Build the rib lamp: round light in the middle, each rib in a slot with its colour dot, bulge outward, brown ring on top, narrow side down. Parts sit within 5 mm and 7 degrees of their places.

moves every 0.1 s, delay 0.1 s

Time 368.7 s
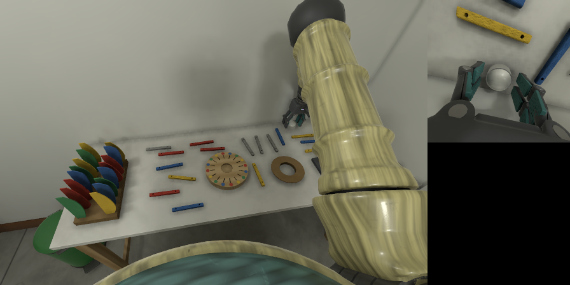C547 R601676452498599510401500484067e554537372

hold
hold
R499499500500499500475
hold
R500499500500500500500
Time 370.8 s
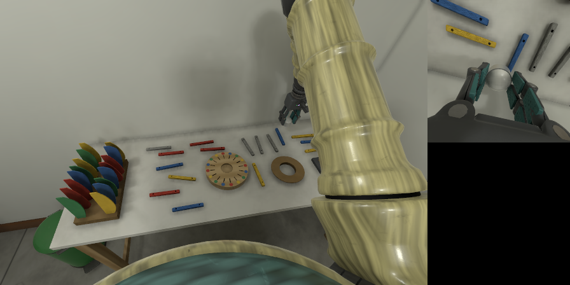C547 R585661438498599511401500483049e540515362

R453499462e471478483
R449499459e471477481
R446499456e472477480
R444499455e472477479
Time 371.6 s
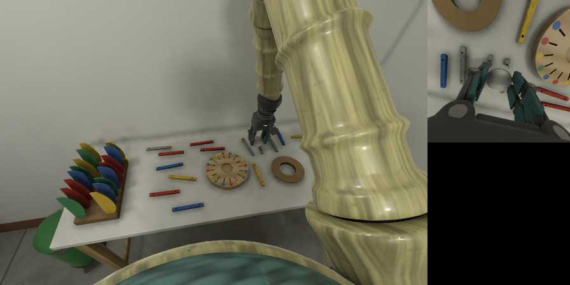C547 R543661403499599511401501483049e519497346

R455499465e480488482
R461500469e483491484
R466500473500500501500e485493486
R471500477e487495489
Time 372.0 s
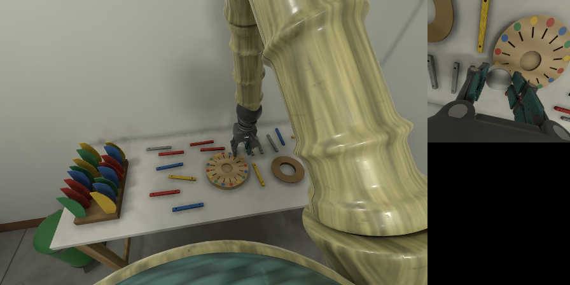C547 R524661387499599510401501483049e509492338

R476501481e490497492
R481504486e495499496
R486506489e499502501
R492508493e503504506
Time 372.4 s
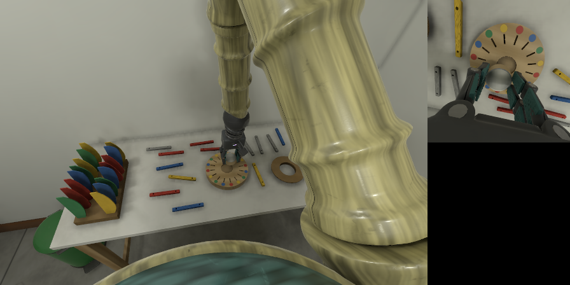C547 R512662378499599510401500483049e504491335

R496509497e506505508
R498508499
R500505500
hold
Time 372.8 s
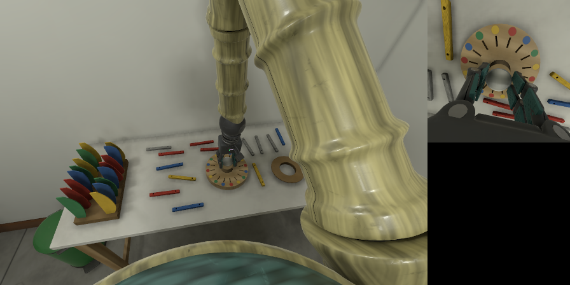C547 R511665376498599510401500483049e506493337

hold
hold
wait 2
R499502499
R499504498
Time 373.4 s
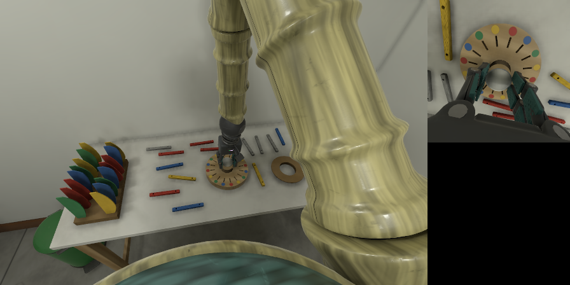C547 R511666377498599510401500483049e507493338

R500504498
R500504498
R500504498
R500504499
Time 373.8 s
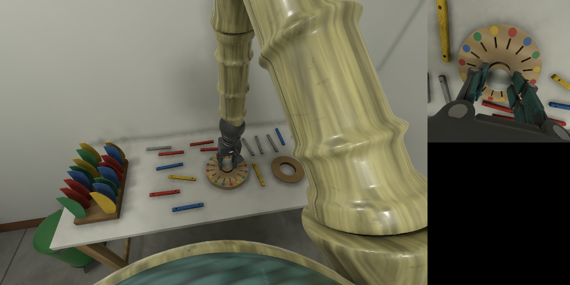C547 R511668376498599510401500483049e509494339

R500503500
R500502500
R500502499
R500503499
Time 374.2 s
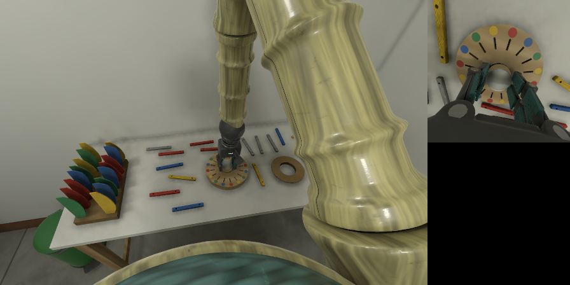C547 R511669376498599510401500483049e510495341

R500504500
R500504500
R500503500
R500502500
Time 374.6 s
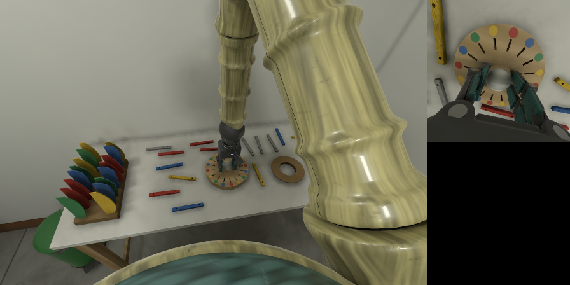C547 R511671375498599510401500483049e512497343

R500502500
hold
hold
R499502500500500500513
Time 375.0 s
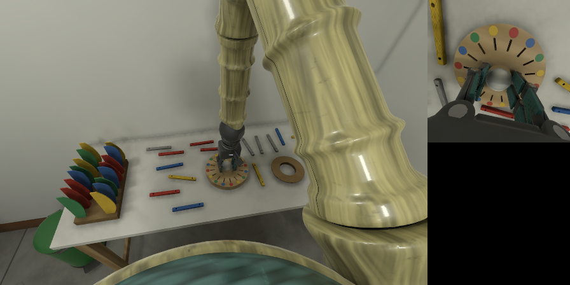C547 R511671376498599510401500483049e512497343

hold
hold
hold
hold
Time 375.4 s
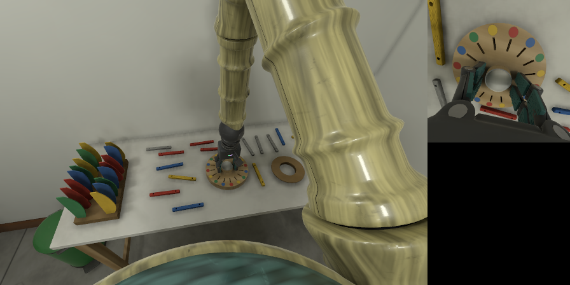C547 R511672376499599510401500483062e511497343

R500500499
hold
hold
hold
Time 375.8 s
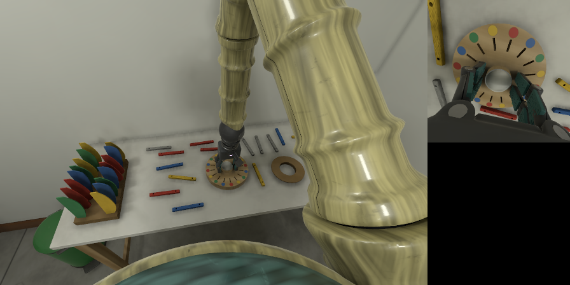C547 R511672376499599510401500483062e512497344

hold
Re508499502
hold
hold
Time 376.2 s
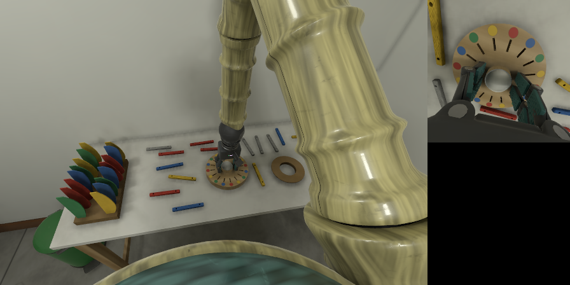C547 R511672376498599510401500483062e514497344

Re506499502
hold
R501500500
hold
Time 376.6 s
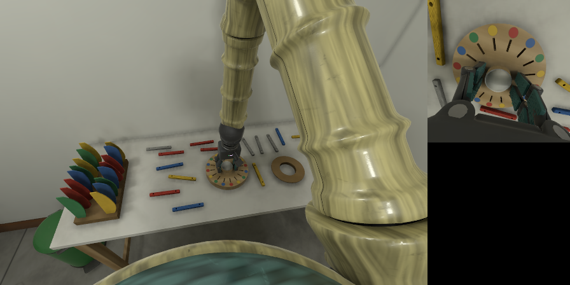C547 R511672376498599510401500483062e515497345

Re505499502
hold
hold
Re504500501
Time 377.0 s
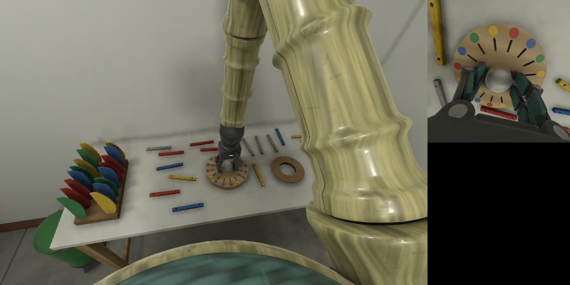C547 R511672376498599510401500483062e517497345

hold
hold
hold
Re503500501
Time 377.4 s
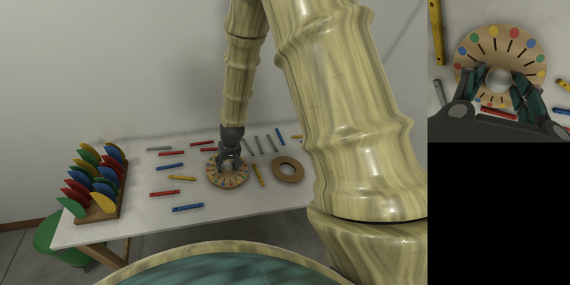C547 R511672376498599510401500483062e518497346

hold
R501500500e503500501
Re503500501
Re503500501
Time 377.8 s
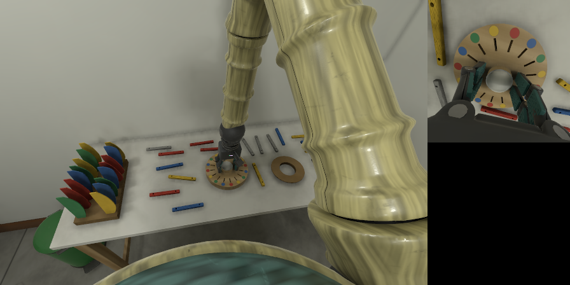C547 R511672376498599510401500483062e519497346

R500499500e502499500
R500495500e503496498
R500490499e505492495
R500482499e510485490
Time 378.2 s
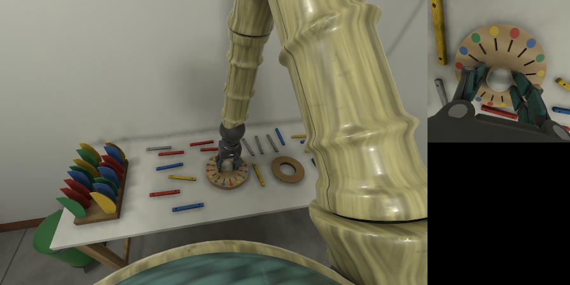C547 R511670375498599510401500483062e521495345

R500474500e515479485
R500463500e521471478
R499455500e526466472
R495449498500498500500e529464468
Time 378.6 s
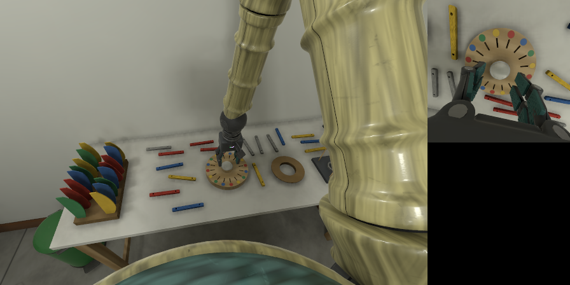C547 R511657375498599510401500483062e526487339

R491447496500497500500e529465465
R486452495500495500500
R481461493499492500500
R474471490499489500500e517487483
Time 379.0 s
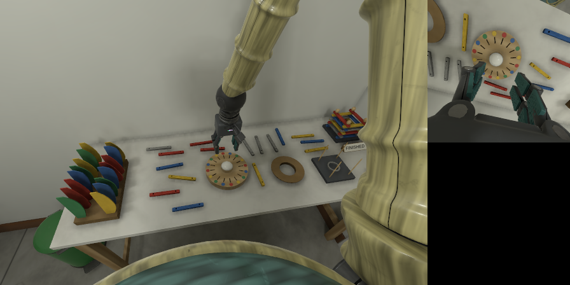C547 R505634373497599510403500475062e539470322

R469479488499487500500e510492490
R463488486499485500500e500497496
R457495484499483501500
R451500481499480501500
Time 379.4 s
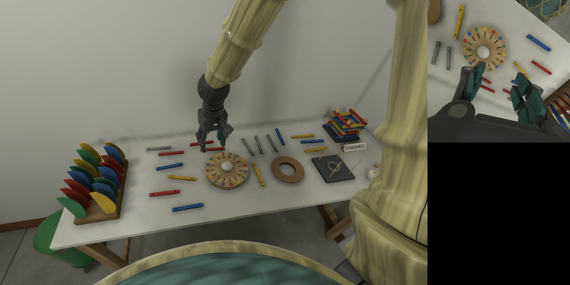C547 R492628368495599509410500457062e540468319

R446500479499478501500
R441500477499476501500
R437500475499474501500e481512513
R435501475499473501500e480514515
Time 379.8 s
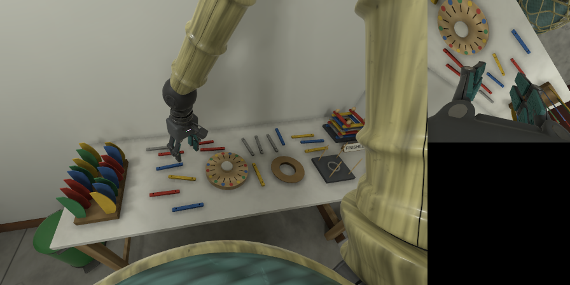C547 R468628358493600506430499429062e533470321

R436501474499474501500e478517516
R436501475499474501500
R437500475499474501500
R441501477499476501500
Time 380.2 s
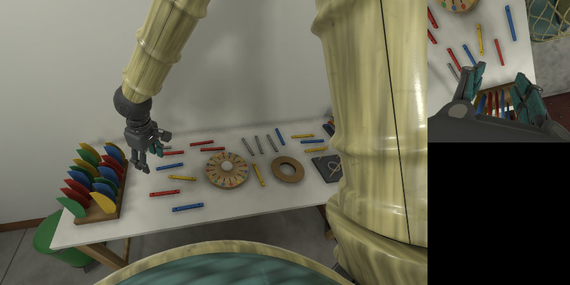C547 R440628346491600501463498407062e522477326

R446501479499478501500
R452501481499480501500e479522516
R458501483499482501500
R464504486499485500500
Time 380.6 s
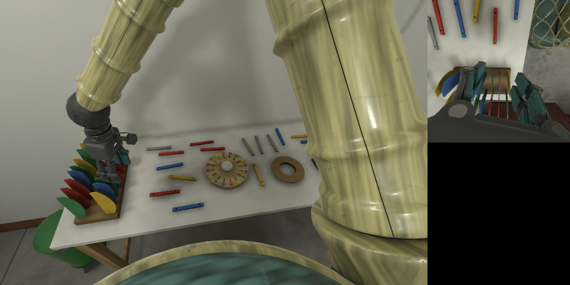C547 R418628337491600497494497400062e511486332

R469507488499488500500
R475510490499490501500
R482510492500492501500
R489508495500495500500
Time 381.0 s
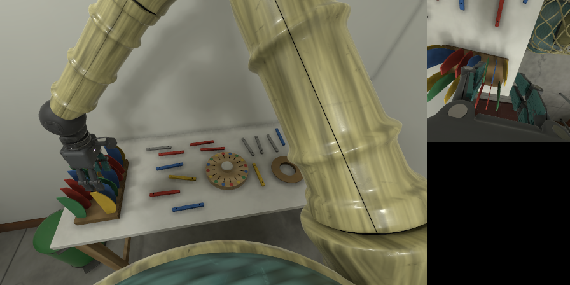C547 R405632331492600495514496401062e500495336

R493504497500497500500
R496501498
hold
R500500500
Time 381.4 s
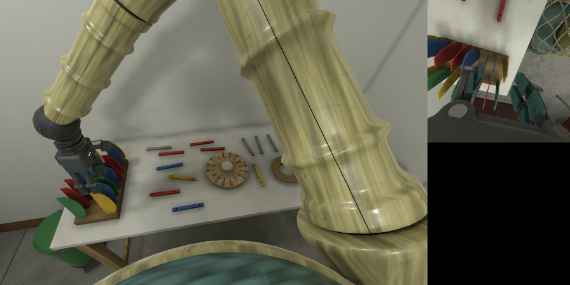C547 R403633330493600494516496401062e498496336

hold
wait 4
R500501500
hold
R500500500
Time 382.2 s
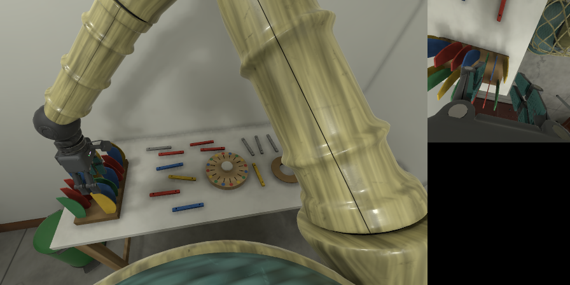C547 R403633330492600494516496401062e498496336

hold
hold
R501500498500500500460
R502501496500500500460
R504503493499499500460
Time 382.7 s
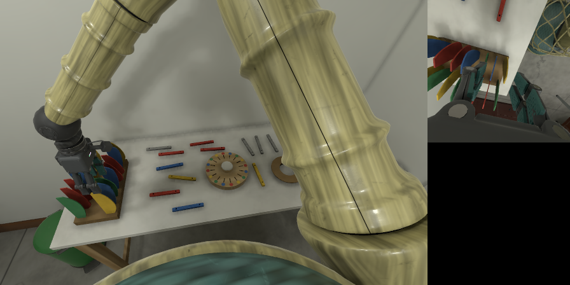C547 R403633329492600494516496401039e498496336

R505503492499499500474
R504503493
R503502494
hold
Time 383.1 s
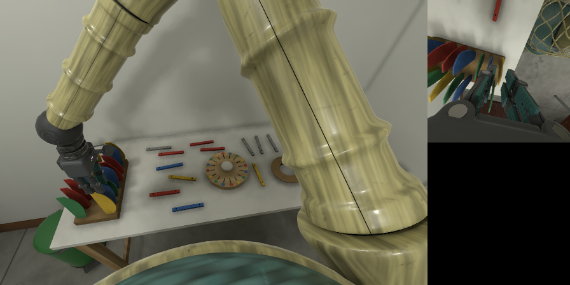C547 R405635327492599493517495402022e498496335

hold
hold
hold
hold
R500500499
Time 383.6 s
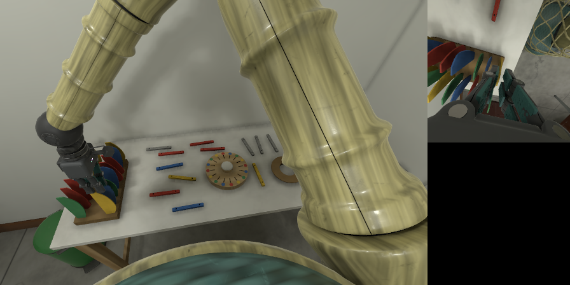C547 R405635326493600493517495402013e498496335

R501502498
R501506498
R500510498
R500515499
